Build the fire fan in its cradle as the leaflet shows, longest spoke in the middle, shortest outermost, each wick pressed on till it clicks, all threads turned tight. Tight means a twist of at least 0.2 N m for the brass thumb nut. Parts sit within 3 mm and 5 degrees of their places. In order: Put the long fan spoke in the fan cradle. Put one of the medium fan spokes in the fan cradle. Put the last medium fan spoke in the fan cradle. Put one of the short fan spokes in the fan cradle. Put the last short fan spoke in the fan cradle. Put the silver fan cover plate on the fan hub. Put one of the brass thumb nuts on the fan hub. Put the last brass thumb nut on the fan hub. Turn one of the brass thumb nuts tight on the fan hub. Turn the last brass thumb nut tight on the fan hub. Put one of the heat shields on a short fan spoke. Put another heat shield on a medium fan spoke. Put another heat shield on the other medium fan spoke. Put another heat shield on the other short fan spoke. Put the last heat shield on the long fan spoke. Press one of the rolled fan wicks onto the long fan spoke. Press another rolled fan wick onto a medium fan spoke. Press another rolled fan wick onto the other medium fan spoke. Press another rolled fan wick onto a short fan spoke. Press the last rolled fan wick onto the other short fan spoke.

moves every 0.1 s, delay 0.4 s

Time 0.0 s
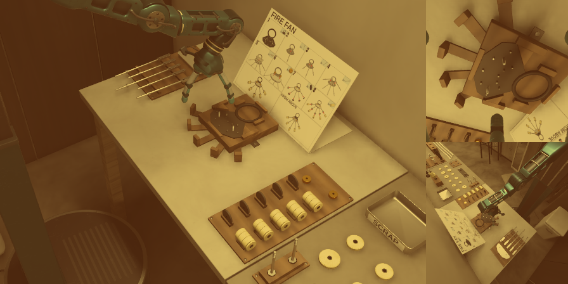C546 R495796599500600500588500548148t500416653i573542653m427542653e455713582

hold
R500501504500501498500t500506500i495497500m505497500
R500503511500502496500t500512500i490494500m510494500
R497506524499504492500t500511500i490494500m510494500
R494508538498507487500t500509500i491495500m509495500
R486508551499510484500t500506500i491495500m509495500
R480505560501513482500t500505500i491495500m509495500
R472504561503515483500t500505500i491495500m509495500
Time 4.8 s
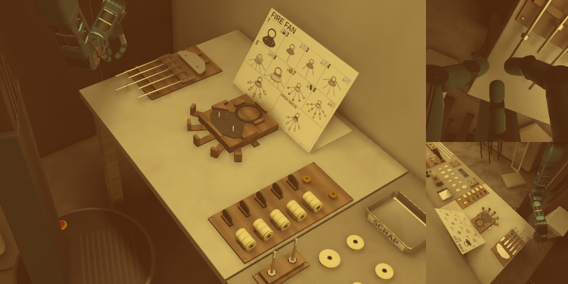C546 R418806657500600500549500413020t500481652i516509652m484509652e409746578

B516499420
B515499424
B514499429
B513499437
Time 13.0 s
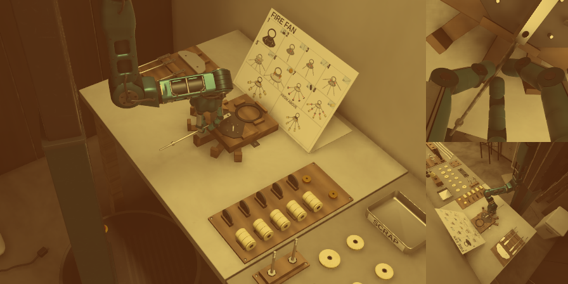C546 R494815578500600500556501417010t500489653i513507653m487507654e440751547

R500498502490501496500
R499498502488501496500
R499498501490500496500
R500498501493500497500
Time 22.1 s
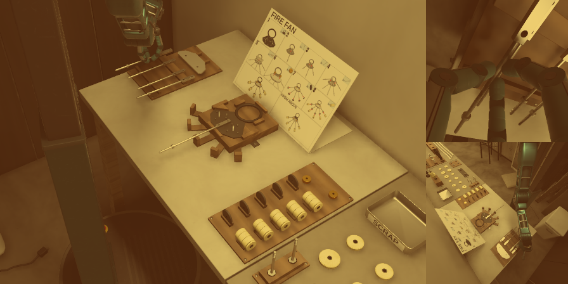C546 R444814664505599491553490416010t500489652i512507653m487507653e446741587

R536500442499510500500
R536500442499511499500
R537501443499511499500
R536501444499510499500
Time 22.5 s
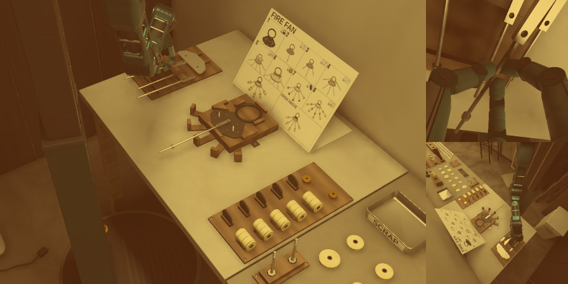C546 R459812639504599491539490409010t500489652i512507653m487507653e447749565

R534501446499509500500
R532502449499509499500
R531503453499509499500
R526505460499508499500
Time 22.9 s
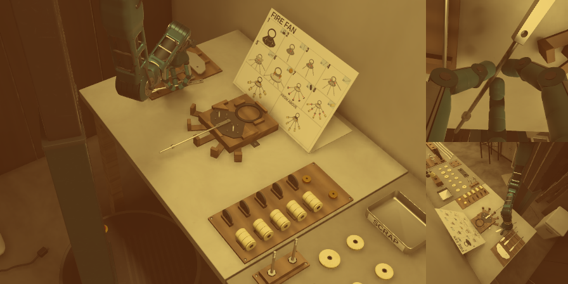C546 R474812616502599490525490404010t500489652i512507653m487507653e443751548

R520507470499505499500
R512507482499503500500
R506504493
hold
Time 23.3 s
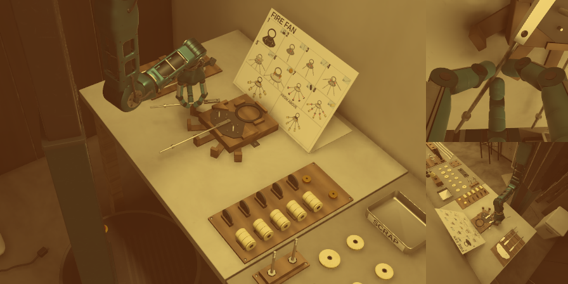C546 R484812598501599489514489402010t500489652i512507653m487507653e437750543

R500500500499500499500
R500500500
hold
R500502500499500499500
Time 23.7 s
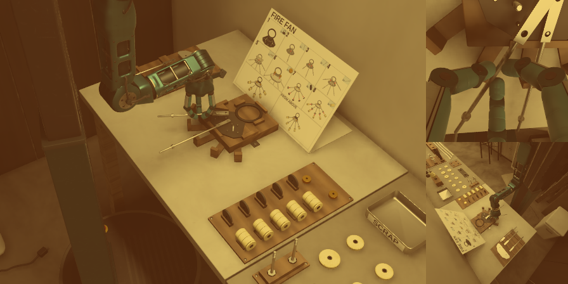C546 R488814592500599489510489401010t500489652i512507653m487507653e436750543

R500506501496500498500
R500508501495500498500
R500507501
R500506500499501499500
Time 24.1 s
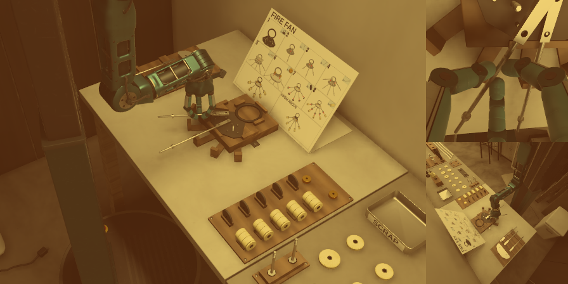C546 R489815592502599488510488401010t500489652i512507653m487507653e436750543

R500505500
R500505499
R500505500
R500504500
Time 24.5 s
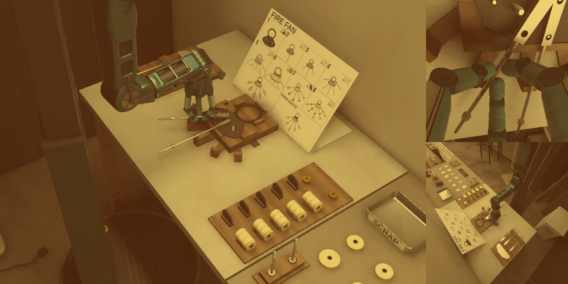C546 R489817592503598483510483402010t500489652i512507653m487507653e437750543

hold
hold
R500500500
hold
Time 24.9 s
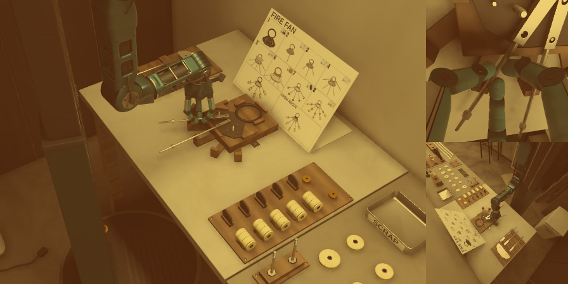C546 R489820592504598483509483402010t500489652i512507653m487507653e437750543

Rt500497500i503501500m497501500
hold
Rt500497500
Rt500497500i503501500m497501500
Rt500497500i503502500m497502500
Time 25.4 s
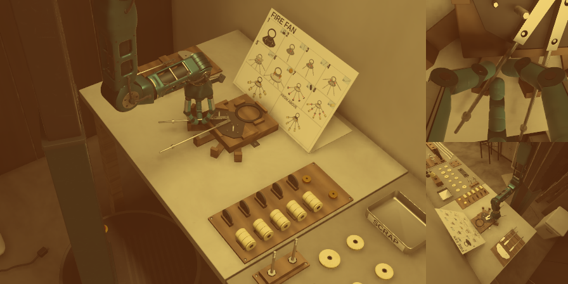C546 R489820592504598483509483402012t500487653i513508653m486508652e437750543

Rt500497499
Rt500496500i503501500
hold
hold
Ri502501500
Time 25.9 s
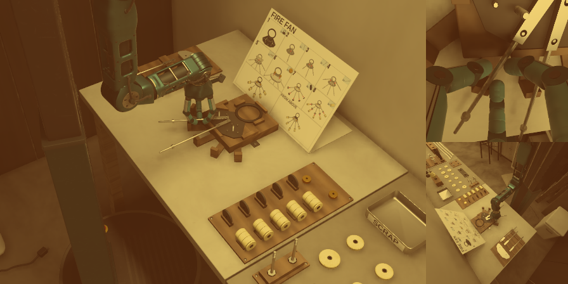C546 R489820592504598483509483402021t500483652i517510653m483510652e437750543

Ri503501500
hold
Ri503502501
R500498500t500501500i499500500m501499500
R500495501t500504498i495497498m506497497
R499488504500499500500t500508497i490494496m510494496
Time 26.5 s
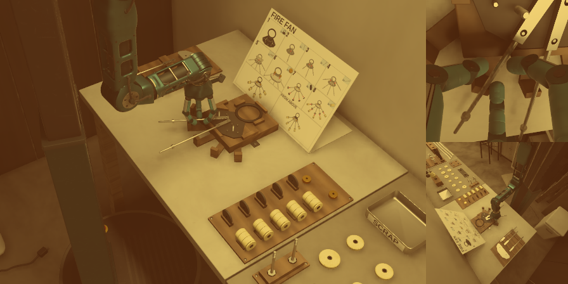C546 R489820592504598483509483402025t500480653i519511652m482510653e437750543

R497479508500498500500t500509496i489494495m511494495
R490477519500496500500t500497502i502501502m497502502
R481483535499491500500i505503503
R473491548498487500500t500493503
R470495555498485500500
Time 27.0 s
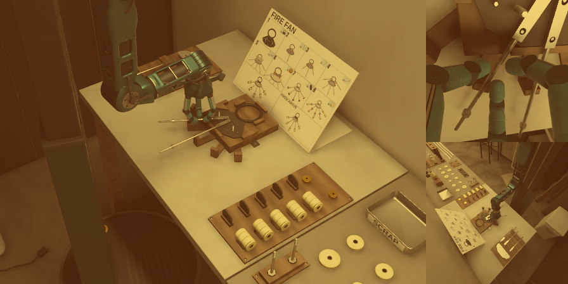C546 R488815593504598483510483402008t500487650i511507649m490506649e437750543

R468498556499485501500
R468500556499485501500
R469501554499485501500
R471501552499485501500
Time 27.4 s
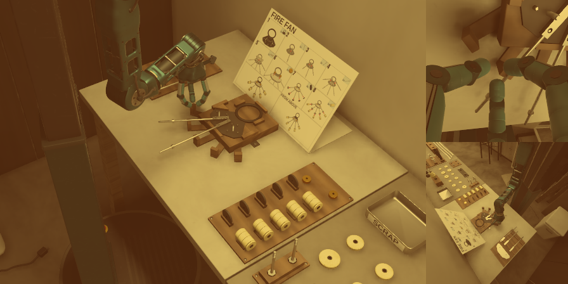C546 R479810611508598482526480405020t500481653i516509652m484509652e443751549

R475503543499488501500
R482506531499492501500
R490507518500495501500
R496503508
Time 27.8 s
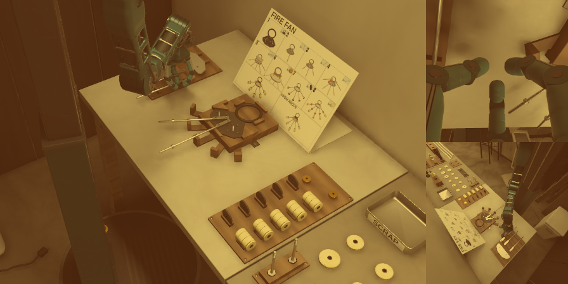C546 R467810630511598481543478412021t500481653i516509652m484509652e448749565

hold
R500500499
hold
R501505499
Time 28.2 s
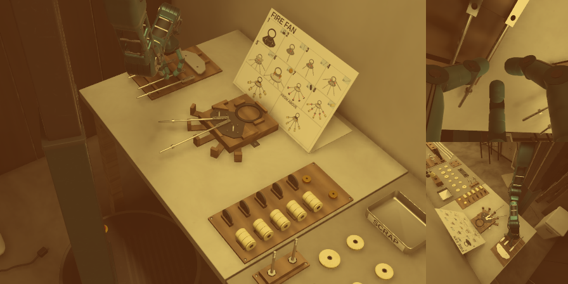C546 R461812642512597481553477418021t500481653i516509652m484509652e449746574

R502513498
R503519497
R503520496
R503518497
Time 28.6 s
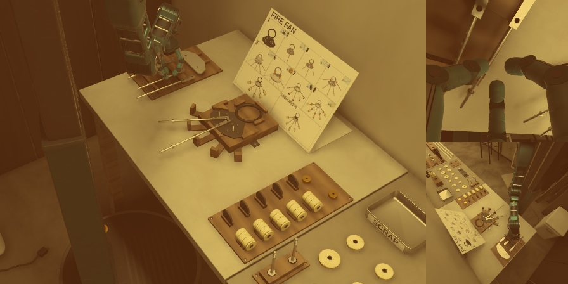C546 R461812642512598481553478418021t500481653i516509652m484509652e449747574

R502516497
R501510499
R500505499
hold
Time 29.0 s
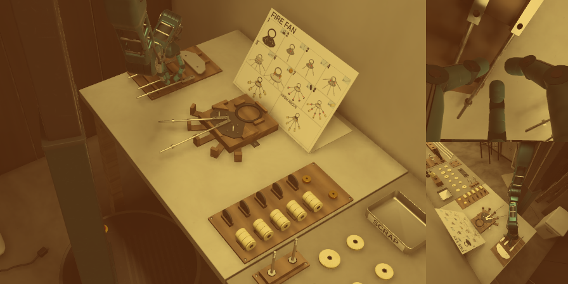C546 R462821640512597481552478418021t500481653i516509652m484509652e449746574

hold
hold
Rt500503501i497499500m503499500
hold
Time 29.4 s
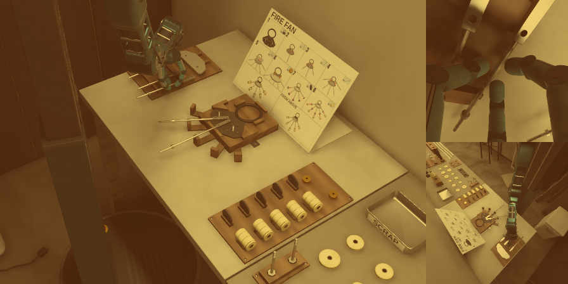C546 R462824640512598481552478418021t500481653i516509652m484509652e449746574

hold
Rt500505500i497499500m503498500
Rt500505499m502499500
Rt500505499
Rt500505498
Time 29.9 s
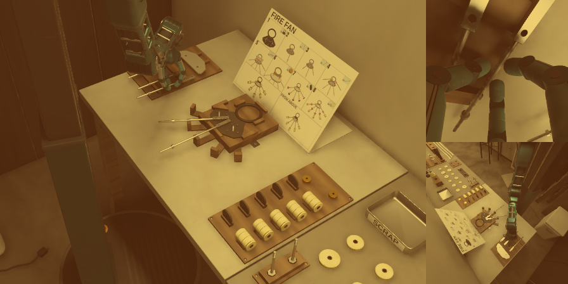C546 R462824640512598481552478418016t500483654i514508652m486508652e449746574

Rt500507497i498499500
Rt500508497m502499499
Ri497498500m503498499
Rt500508497m504498499
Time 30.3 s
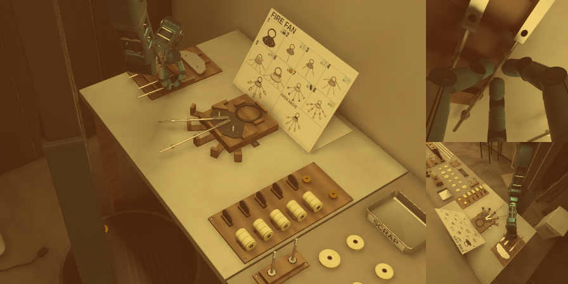C546 R462824640512598481552478418012t500487653i513507652m487507653e449746574

hold
R500499501t500508496i496498498
R499494502
R499489502
R499487502
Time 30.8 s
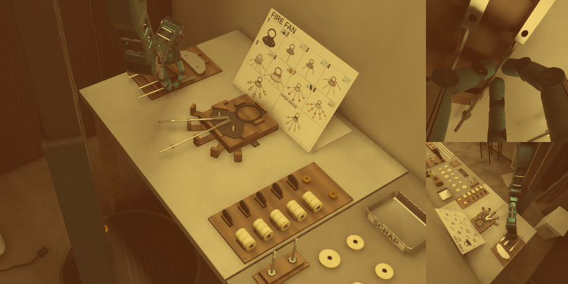C546 R462824640512598481552478418010t500489653i513507654m487507653e449746574

R498488502
R499492501
hold
R500500500
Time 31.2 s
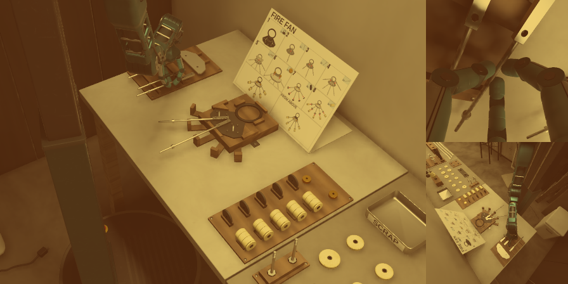C546 R462820641512598482553478418010t500489653i512507653m487507653e449747574

hold
hold
hold
R500497500
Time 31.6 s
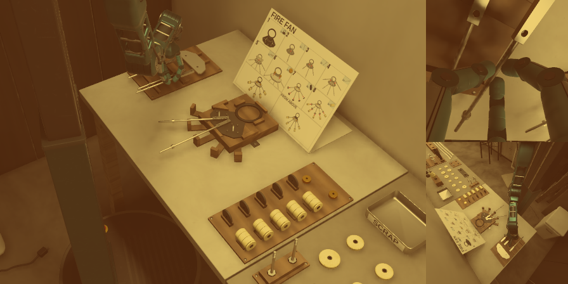C546 R462818641512598481552478418010t500489653i512507653m487507653e449747574

R500491500e500491500
R500484500e500483500
R500480500e500478500
R500482499e500482500
R500489499e500489500
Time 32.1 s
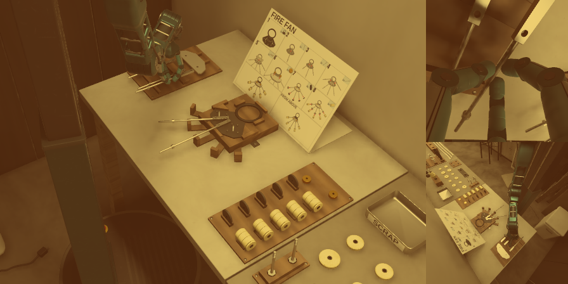C546 R462816641512598481552478418010t500489653i512507653m487507653e449746574

hold
hold
R507496490500498500500
R514492478500496500500
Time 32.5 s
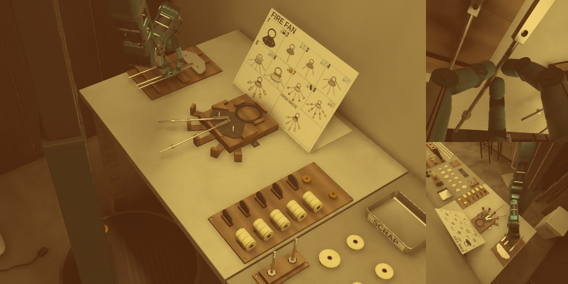C546 R462810641512598481552478418010t500489653i512507653m487507653e449738574

R522493462500493500500
R528496452500491500500
R532498445500489500500
R534499444500489500500
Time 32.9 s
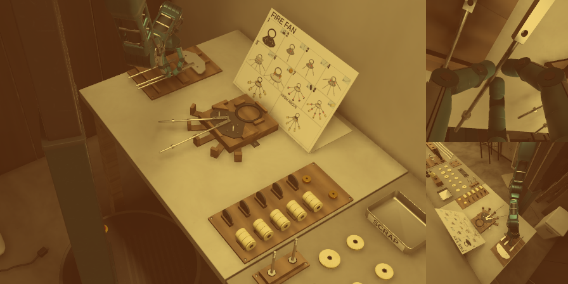C546 R465808635513598482556478420010t500489653i512507653m487507653e449739570

R534500442500488500500
R535501441499488500500
R535500441499488499500
R535500443498488499500
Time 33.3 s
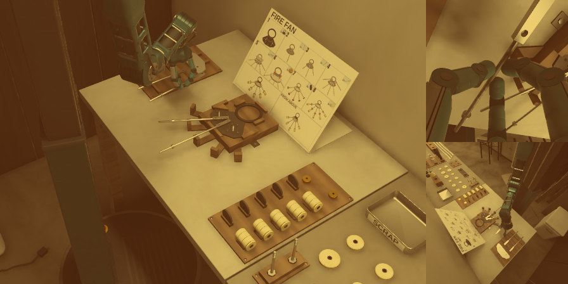C546 R478807613515598485567479429010t500489653i512507653m487507653e447742555

R533501445498489499500
R532503448498490499500
R529505451498490499500
R527507457498491499500
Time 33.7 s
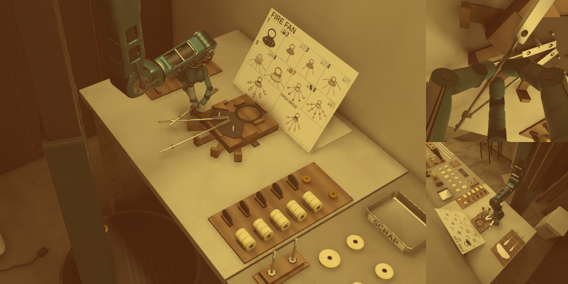C546 R492807589517598488578479442010t500489653i512507653m487507653e443742548

R519513471498494499500
R510518485
R504514494
hold
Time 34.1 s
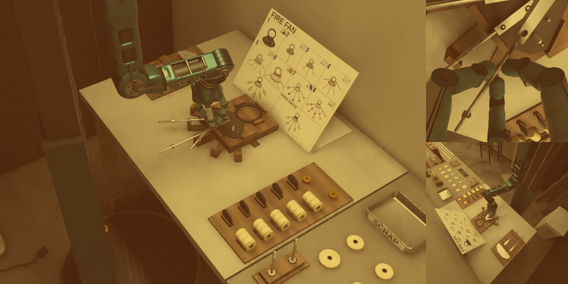C546 R502809572519598490585478451010t500489653i512507653m487507653e444742548

hold
hold
R500504500500500500500
R500508499
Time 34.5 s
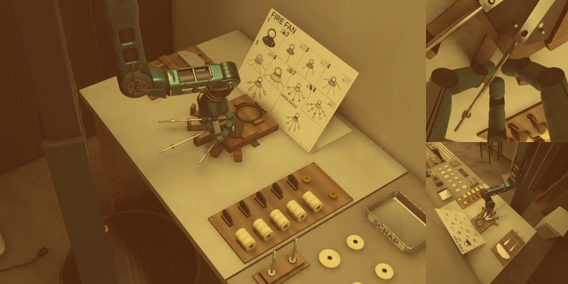C546 R505814568520597489586477454010t500489653i512507653m487507653e446742549

R500508499
R500506499501500500500
R500505500
R499505500
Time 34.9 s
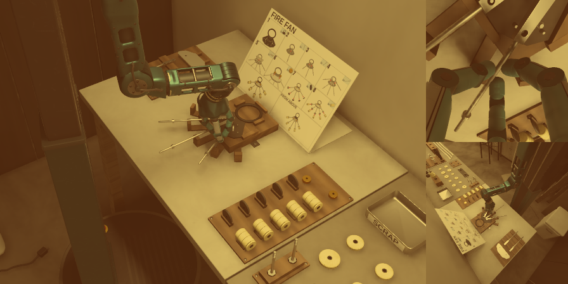C546 R505816568520597489586477454010t500489653i512507653m487507653e446742549

R499505500
R500504500
R501502500
hold
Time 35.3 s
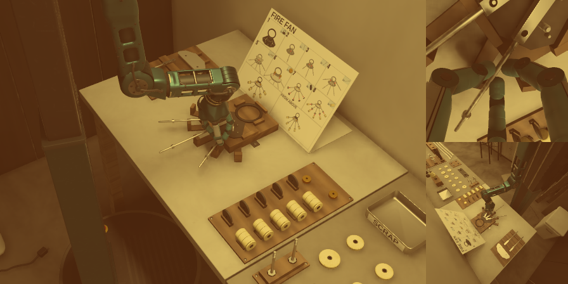C546 R505819568520597490586478453010t500489653i512507653m487507653e446742549

R500500500
hold
Rt500497500i503501500m497501500
hold
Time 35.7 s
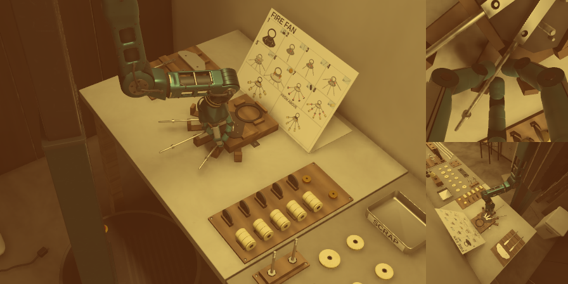C546 R505820568520597490586477453010t500489653i512507653m487507653e447742549

Rt500497500
Rt500497500i503501500m497501500
Rt500497499i503502500m497502500
Rt500497500
Rt500497500i503502500m498501500
Rt500497500
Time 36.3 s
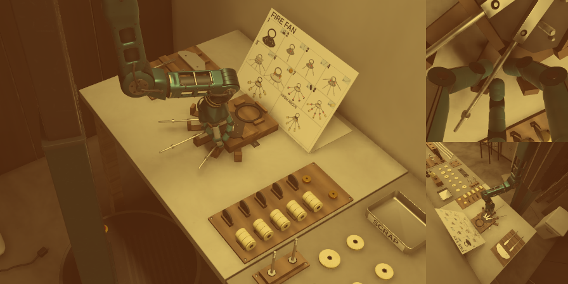C546 R505820568520597490586478453016t500485653i515509653m485509653e447742549

Rm499501499
hold
hold
hold
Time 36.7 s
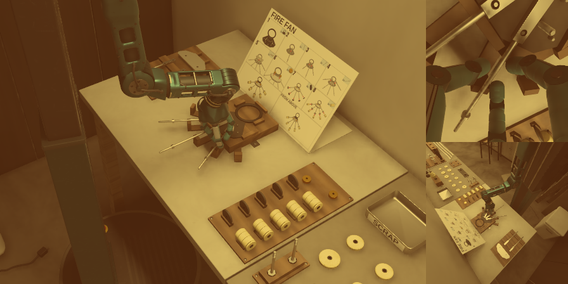C546 R505820568520597490586478453024t500481653i518511653m482510653e447742549

R499497500t500501499i498499499m502499500
R498492501t500504499i495497498m503498499
R494483505t500501500i498499500m501499501
R490478511500501501500t500502499i497498499m502499499
R482481526501503501500t500498501i501500501m500500501
R474488540502506502500t500499500
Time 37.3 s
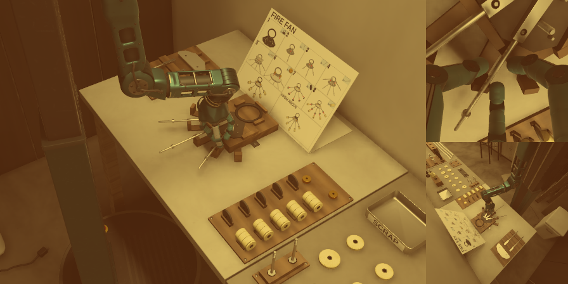C546 R504817568520597490586477453020t500482652i516509652m483510652e446742549

R468494548503507503500
R466496552504507503500
R465498555504508503500
R464500556504508503500
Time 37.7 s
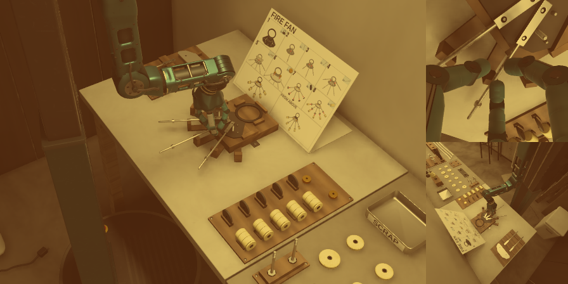C546 R496811580518598490583480448021t500482652i516509653m483510653e442742548

R464500558504509504500
R464500559504509504500
R464500559504509504500
R464500558504508504500
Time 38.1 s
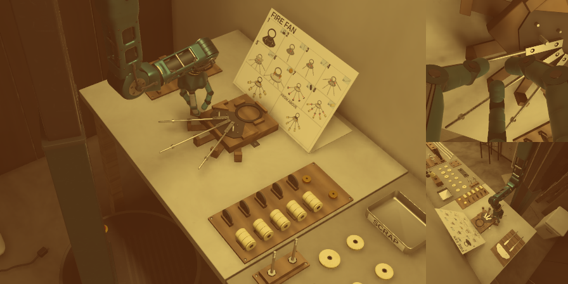C546 R482810602513599492578485439021t500481652i516509653m483510653e442742548

R464500558504508504500
R464500558504509504500
R465500556504509503500
R467500553503508503500
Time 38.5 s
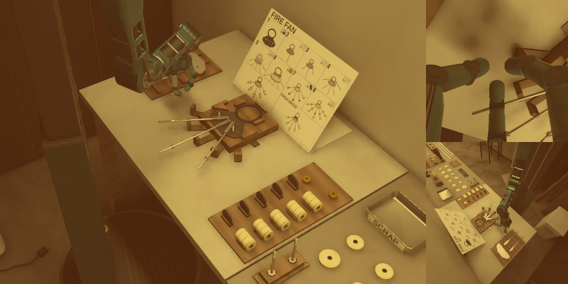C546 R469810623508599494571490430021t500481652i516509653m483510653e447742556

R469501550503507503500
R472502546503507503500
R478505536502505503500
R486506525502504502500
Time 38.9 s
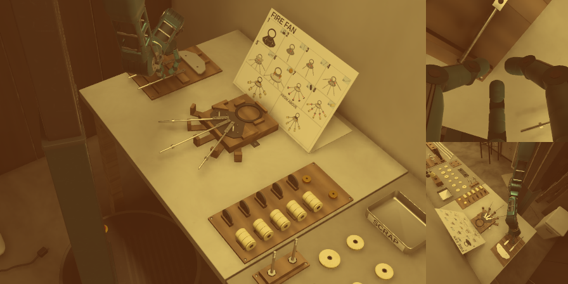C546 R454810646504600497563495422021t500481652i516509653m483510653e448739571

R493505512
hold
R500500500
hold
